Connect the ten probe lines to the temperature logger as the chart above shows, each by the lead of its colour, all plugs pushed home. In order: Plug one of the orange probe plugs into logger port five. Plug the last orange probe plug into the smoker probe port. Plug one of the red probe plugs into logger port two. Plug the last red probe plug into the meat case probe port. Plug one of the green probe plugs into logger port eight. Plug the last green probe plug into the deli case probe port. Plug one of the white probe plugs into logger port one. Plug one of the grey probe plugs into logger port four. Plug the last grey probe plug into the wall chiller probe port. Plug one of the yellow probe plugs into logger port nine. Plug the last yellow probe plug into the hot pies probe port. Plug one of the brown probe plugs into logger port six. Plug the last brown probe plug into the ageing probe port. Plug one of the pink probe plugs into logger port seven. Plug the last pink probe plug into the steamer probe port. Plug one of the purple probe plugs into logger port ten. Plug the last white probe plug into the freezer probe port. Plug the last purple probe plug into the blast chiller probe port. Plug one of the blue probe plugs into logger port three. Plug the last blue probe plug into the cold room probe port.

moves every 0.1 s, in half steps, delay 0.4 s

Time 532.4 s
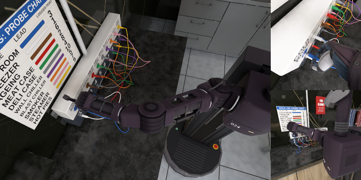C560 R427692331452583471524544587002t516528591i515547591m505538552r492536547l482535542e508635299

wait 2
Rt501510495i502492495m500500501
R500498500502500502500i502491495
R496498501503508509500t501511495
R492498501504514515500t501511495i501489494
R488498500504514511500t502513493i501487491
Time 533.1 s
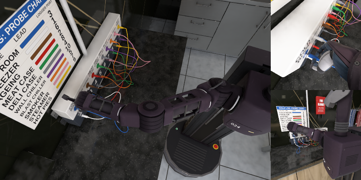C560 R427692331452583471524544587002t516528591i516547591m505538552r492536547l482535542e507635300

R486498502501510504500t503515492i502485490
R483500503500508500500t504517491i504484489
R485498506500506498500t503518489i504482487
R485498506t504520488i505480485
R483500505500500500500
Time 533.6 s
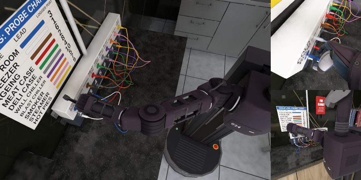C560 R425691331444580477527544586001t515529590i515547591m505538553r492536547l482535542e508638298

Rt505520488i505480485
hold
hold
hold
hold
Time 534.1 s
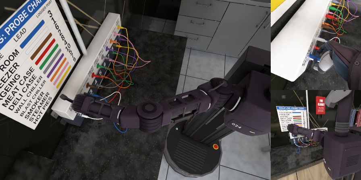C560 R423691332444580479531544585001t513530590i515548592m505538553r492536547l482535542e506640302

R498500502t502510495i502489494
R500500500t500501500i500499500
R502498498t500498500i499502500
Rt500496500i498504499
R504500499t501491500i499509499m500499502r500500501l500500501
R508496499t501491501i498509499m500499505r500499503l501498504
R518482503t502496501i499505500r500498506l500499503
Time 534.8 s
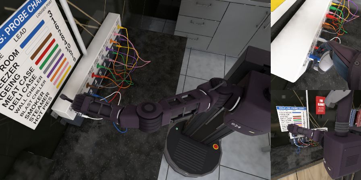C560 R423691332444580479531544584001t512529590i517548593m505538553r492536547l482535542e506640302

R532466505i500501500m500500505l501499505
R555454499i500499500m500500505r500500502l500499503e531446463
R573450488t500501500r500500502l500499503
R583456478
R580466471r500500502
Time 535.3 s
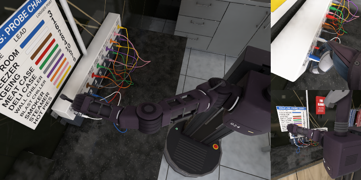C560 R424691332444580479531544585015t513520590i514558591m505537557r492534550l482534545e507639300

R568476473r500500502l501500501e550464458
R554482479e540472470
R532490489
hold
hold
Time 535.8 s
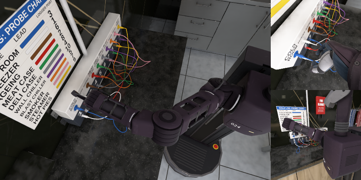C560 R440680328444580479530544585013t514521591i514558591m505537562r492534554l482533549e519625287

R502500500
hold
hold
hold
hold
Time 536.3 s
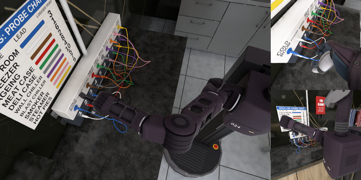C560 R447678326444580479531544585013t514522591i514558591m505537562r492534555l482533550e525622282

hold
B495499500
B487498500
B476496500
B466494499
B457492499
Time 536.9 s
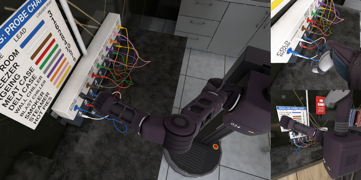C560 R447678326444580479531543585013t514522591i514558591m505537562r492534555l482533550e525622282

B450490500
B443489500
B436488499
B432488499
B431488499
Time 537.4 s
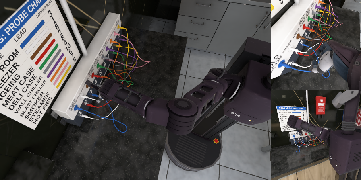C560 R452678341444580479531544585013t514522591i514558591m505537562r492534555l482533550e529621296

B429487499
B428487499
B431487500
B435488500
B439489499
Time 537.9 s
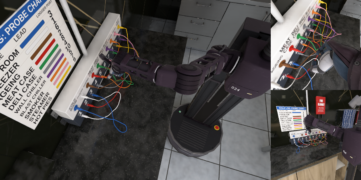C560 R462678374444580479531544584013t514522591i514558591m505537562r492534555l482533550e538621327

B444490499
B452491499
B461493500
B470495500
B479496500
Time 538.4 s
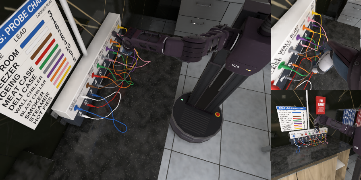C560 R472678408444580479531544584013t514522591i514558591m505537562r492534555l482533550e549622361

B490498500
hold
hold
hold
hold
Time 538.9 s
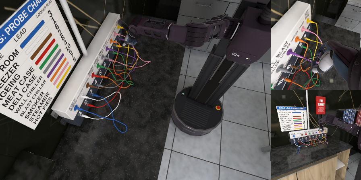C560 R478678425444580479531544584013t514522591i514558591m505537562r492534555l482533550e554621380

hold
R502498527500498500500
R500500549498496500500
R498500573498494498500
R496500585499492496500e465478563
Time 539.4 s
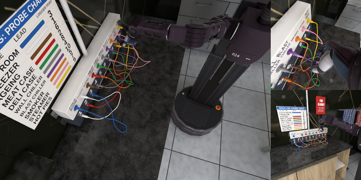C560 R477678424444580479531543584013t514522591i514558591m505537562r492534555l482533550e554622380

R497500583499492496500
R498500573
R498500559
R498498546
R500498526
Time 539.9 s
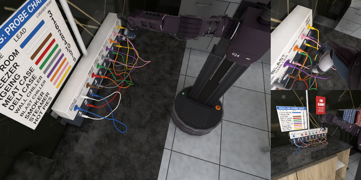C560 R476678439447581476528544585013t514522591i514558591m505537562r492534555l482533550e549618389

hold
hold
hold
hold
hold
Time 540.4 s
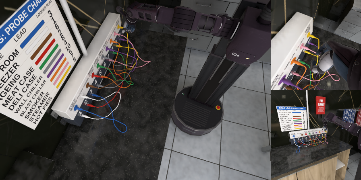C560 R475678451448582475527544586013t514522591i514558591m505537562r492534555l482533550e544617399

R528496492t499489501i498512500
R553490484504498499500t499483507i498520510e531474473
R577484474509498495500t500479512i499527513e546470455
R590484470513498492500t501478510i500518509e554476442
R596484469513500492500t502484505i501507502e559486435
R598484470514500490500t499492501i500503500e564492433
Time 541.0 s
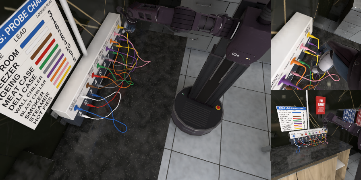C560 R476678450448582475527544586017t514519591i514560592m505537562r492534555l482533550e545616398

R596484469516500490500t498497500e567498436
R594484471516498490500i500501500e569502440
R588486472511498492500e565504448
R575488476509500493500e557506459
R562490482e548502469
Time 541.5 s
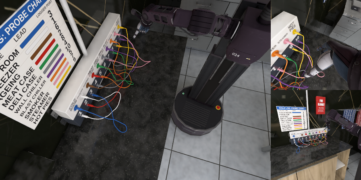C560 R498675444452586483528534590059t514490603i512588604m505537562r492534555l482533550e560610384

R549492486503500496500e538500480
R530496491e522498489
hold
hold
hold
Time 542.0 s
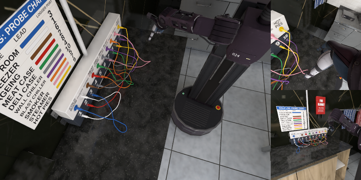C560 R518672438457590491529523593060t512490603i512589604m505537562r492534555l482533550e576610371

hold
R504498501
hold
hold
hold
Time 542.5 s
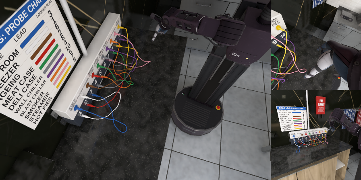C560 R522671437458590491529523593060t512490603i512589604m505537562r492534555l482533550e579610370

hold
hold
hold
hold
hold
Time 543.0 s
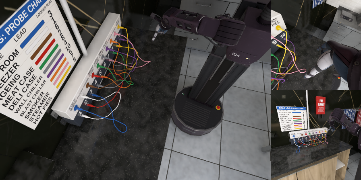C560 R522671437458590491529523593060t512490603i512589604m505537562r492534555l482533550e579610370

hold
hold
hold
hold
hold
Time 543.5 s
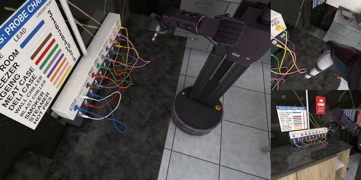C560 R522671437458590491529523593060t512490603i512589604m505537562r492534555l482533550e579610370

done
